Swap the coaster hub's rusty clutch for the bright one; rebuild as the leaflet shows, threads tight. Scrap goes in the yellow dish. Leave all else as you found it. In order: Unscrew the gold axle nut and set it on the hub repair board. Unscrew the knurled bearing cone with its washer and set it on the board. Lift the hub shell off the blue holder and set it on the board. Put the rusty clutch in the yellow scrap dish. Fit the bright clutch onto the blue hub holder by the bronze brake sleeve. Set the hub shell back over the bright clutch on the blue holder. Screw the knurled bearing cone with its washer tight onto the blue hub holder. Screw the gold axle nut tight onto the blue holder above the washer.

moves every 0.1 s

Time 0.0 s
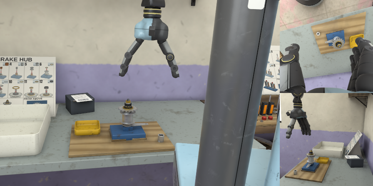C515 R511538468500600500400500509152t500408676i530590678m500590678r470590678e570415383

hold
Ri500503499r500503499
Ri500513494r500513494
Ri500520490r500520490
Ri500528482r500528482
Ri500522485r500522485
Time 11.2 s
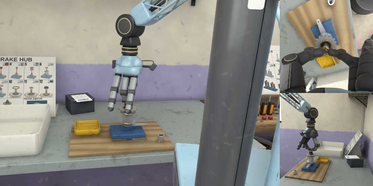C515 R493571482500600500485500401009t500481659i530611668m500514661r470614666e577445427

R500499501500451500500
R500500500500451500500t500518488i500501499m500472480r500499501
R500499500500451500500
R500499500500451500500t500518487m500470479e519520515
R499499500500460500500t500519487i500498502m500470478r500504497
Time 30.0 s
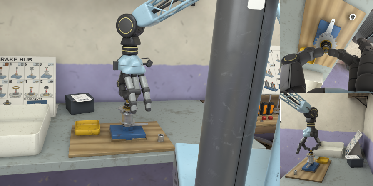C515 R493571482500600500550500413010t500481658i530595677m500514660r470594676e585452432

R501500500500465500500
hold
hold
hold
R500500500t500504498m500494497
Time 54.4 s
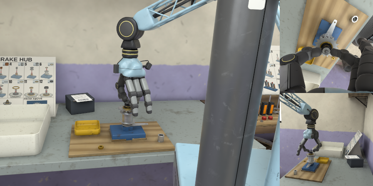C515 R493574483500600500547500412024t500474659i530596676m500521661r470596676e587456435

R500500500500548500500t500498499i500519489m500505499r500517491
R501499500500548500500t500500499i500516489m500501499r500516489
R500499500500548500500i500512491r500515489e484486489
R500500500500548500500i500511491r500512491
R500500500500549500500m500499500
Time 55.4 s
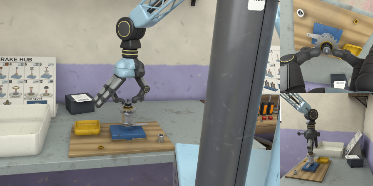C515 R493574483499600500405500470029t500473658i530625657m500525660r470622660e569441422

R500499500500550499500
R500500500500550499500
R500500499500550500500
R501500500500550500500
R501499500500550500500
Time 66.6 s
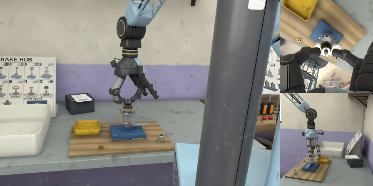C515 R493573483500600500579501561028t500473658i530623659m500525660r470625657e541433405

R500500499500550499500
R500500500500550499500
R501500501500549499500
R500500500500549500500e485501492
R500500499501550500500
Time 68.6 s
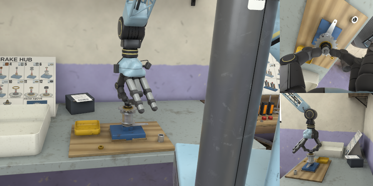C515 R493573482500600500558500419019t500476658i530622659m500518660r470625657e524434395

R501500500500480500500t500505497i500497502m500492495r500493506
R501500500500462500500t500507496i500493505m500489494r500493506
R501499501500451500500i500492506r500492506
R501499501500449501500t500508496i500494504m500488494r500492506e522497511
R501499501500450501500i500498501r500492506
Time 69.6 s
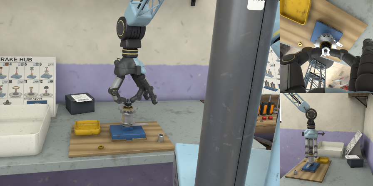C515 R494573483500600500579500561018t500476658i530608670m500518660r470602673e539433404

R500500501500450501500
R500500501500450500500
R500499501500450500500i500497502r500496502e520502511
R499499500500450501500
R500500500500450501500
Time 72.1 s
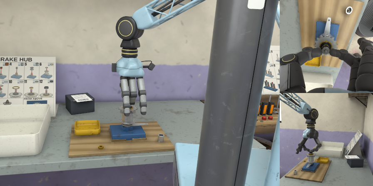C515 R493573482500600500537500407018t500477658i530595676m500518661r470594677e586454434

R501499500500452500500
R501499500500454500500
R501499500500469500500e512515509
hold
hold
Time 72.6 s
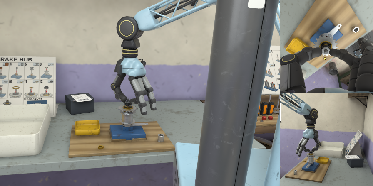C515 R493573482500600500579500439018t500477658i530595676m500518661r470594677e592461439

hold
R500499500t500504498m500493497
Rt500501500m500499500
R500499501t500499500m500501500
R499500501499504500500
R499500500499520500500t500498500m500502500
R500500500500537500500t500498500
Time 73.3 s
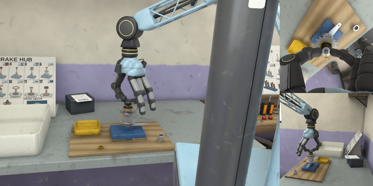C515 R493573483500600500576499435020t500476658i530595676m500519661r470594677e591460438

R500499499501547500500t500495500m500505500
R500500499500549500500t500497500i500514493m500505500r500515492
R500501500500549500500i500517491r500520488
R500500500500548500500i500517490m500502499r500521487
R500499500500548500500i500515489r500516489e485486489
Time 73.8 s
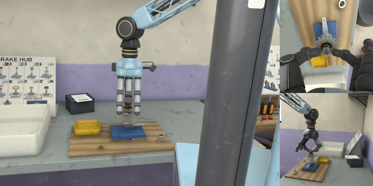C515 R493573483500600500495500400029t500473658i530610668m500525661r470611667e582450431

R500499500500548500500i500513490r500512491
R501500500500548500500t500501500i500510492r500508494
R500500499500549500500i500506495
R500500499500550500500r500502498
R500500501500550500500
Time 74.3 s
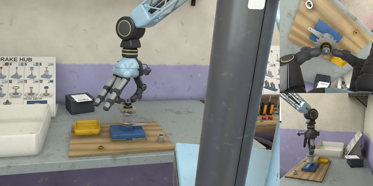C515 R493573482500600500420500439028t500473658i530624658m500525660r470623659e573443425

R500500500500550499500r500503497
R500500500500550500500
R500500500500550500500e483492490
R500499500500551500500
R500500500500551500500
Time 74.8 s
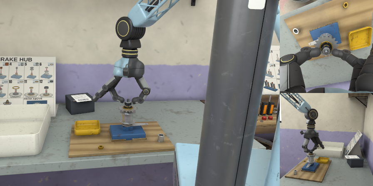C515 R493573483500600500403500525028t500473658i530624657m500525660r470622659e564438419

R500500499500550500500
R501500500500550500500
R500500500500550500500
R500500500500550500500
R500500499500550499500
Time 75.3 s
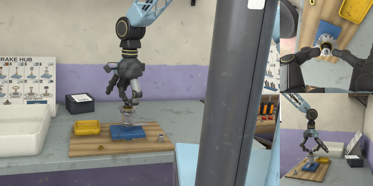C515 R493574483500600500459500591028t500473658i530624657m500525660r470622659e554435412

R501500500500551500500
R500500500500551500500
R500499500500550500500
R500499500500550499500e484499492
R500500500500550499500
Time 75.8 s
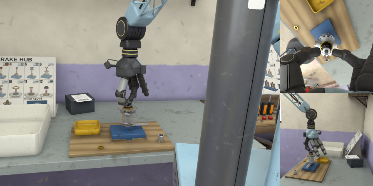C515 R493573483500600500547500588028t500473658i530624657m500525660r470622659e545433407

R501501500500550500500
R500500500500550500500
R500500499500551500500
R500500500500551499500
R500500500500550499500
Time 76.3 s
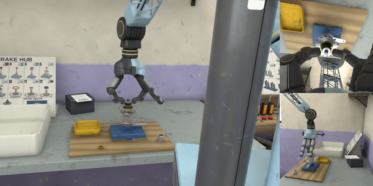C515 R493574483500600500598500518028t500473658i530624657m500525660r470622659e536433402

R500500500500550499500
R500500500500538500500
R501500500500518500500
R501500500500504500500
hold
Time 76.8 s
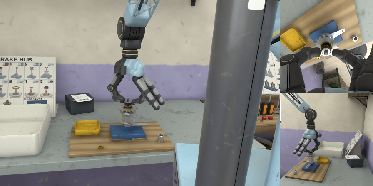C515 R493574483500600500594500466028t500473658i530624657m500525660r470622659e530434399

Rr500502498
Rt500504500m500496500
Rt500505500m500495500
R501500500500499500500r500503497
Rt500504500m500495500
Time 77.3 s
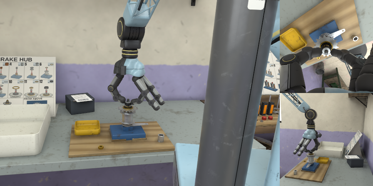C515 R493574483500600500594500467022t500477658i530624657m500521660r470621660e530434399

R501500500500499500500t500500499m500498499
Rt500501498i500496503m500496498r500501499
R501500500500499500500i500493506r500499500
Rt500503498i500493506m500495498r500499501
R501500500500487500500i500493505r500499500
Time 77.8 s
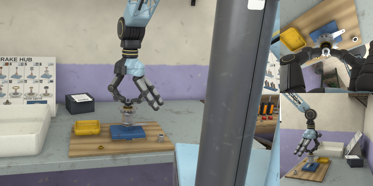C515 R493574483500600500595500468020t500476657i530619662m500519659r470617664e531433399

R501500500500468500500t500503499i500494504r500501499
R501500500500454500500i500495503
R500500500500450500500t500504499i500496503r500495504
R500501500500449501500t500505498i500496503m500495498r500493505
R500501500500449501500i500495504m500494498
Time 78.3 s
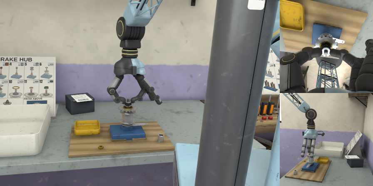C515 R493573483501600500595499532019t500477658i530612667m500519659r470616664e538433403

R501500500500449501500t500505498i500494504m500492497r500495503
R500501500500450500500t500506498i500494504r500494504e521501512
R500501500500450500500t500506497i500495503m500491496r500493504
R500501500500449500500t500507497i500495503m500490496r500493504
R500501500500449501500i500496502m500489495r500494503
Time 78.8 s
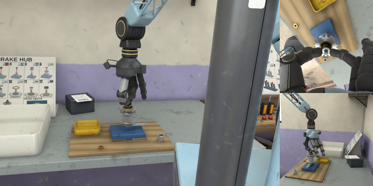C515 R493573483501600500525500597019t500477658i530604672m500519660r470605671e547433409

R500501500500450501500i500495502r500493504
R500501500500450501500i500496502r500493503
R500501500500450500500i500495502r500494503
R500501500500449500500
R500501500499449500500i500496502r500498501
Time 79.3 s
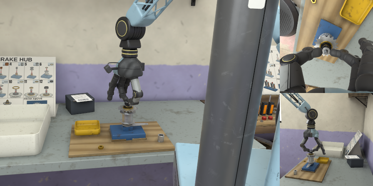C515 R493573483500600501439500580019t500477658i530597675m500519660r470596675e556435414

R500501500499450500500
R500501499500450500500
R500501499500450501500
R500501499500449500500e522510514
R500501499500449500500
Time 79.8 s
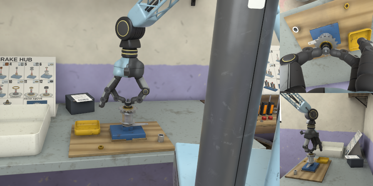C515 R493573483500600500400500502019t500477658i530595676m500519660r470595676e566439420

R500501499500449500500
R500501499499450500500
R500501499499450500500
R501501499500450501500
R501501499500449501500
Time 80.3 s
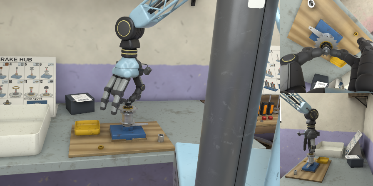C515 R493573483500600500436500423019t500477658i530595676m500519660r470595676e576445427

R501501499500450500500
R501501499500451500500
R501501499500451500500e520519514
R501501499500451500500
R501501500500452500500
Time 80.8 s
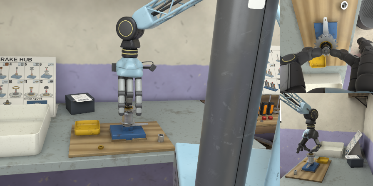C515 R493573482500600500519500402019t500477658i530595676m500519660r470595676e585453433

R501501500500452500500
R501501500499452500500
R501500500499459500500
R500497500500477500500
R500496499500492500500
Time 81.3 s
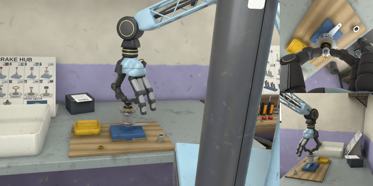C515 R493573483500600500579500439018t500477658i530595676m500519660r470595676e591461438

hold
hold
hold
R500499500
hold
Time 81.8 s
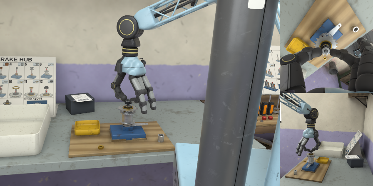C515 R493572482500600500580500439018t500477658i530595676m500519660r470595676e592460438

hold
R500495500
R500489500e503497497
R500483500e503495496
R501481499e503494495
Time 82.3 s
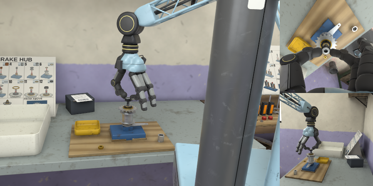C515 R493569482500600500579500439018t500477658i530595676m500519660r470595676e592459437

R500481500
R499482499t500508495r500499500
R492487493500505500500
R482495483500511500500
R471507474500517500500
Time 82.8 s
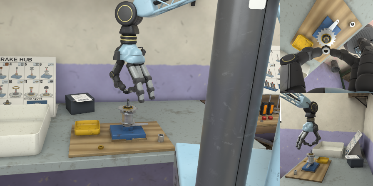C515 R490561479500600500575500434018t500477658i530595676m500519660r470594676e590455434

R464516469500520499500
R462521467500521500500
R462522467500521500500
R464521467500522500500e465499500
R463521468500522500500
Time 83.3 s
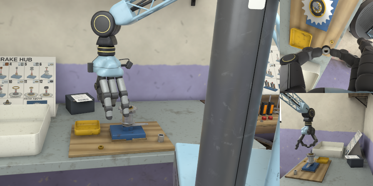C515 R472571462500600500545500411018t500477658i530595676m500519660r470594676e572452433

R465527470500520500500
R469533473500517500500
R479542481500512501500
R489548489500507501500
R497549496
